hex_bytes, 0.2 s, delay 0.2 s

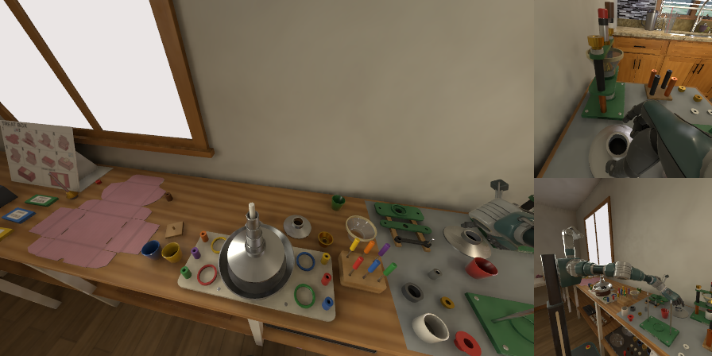R 719 529 333, 22 85 48, 90 1 -43, 47, tips 15 4 124, 15 89 126, 6 43 74, -10 40 66, -22 39 60. Base. Camera 609, 0 66 75, 100 1 0

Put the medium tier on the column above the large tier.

800800800800800800803800800800800800800800800800800800800800800800800800800
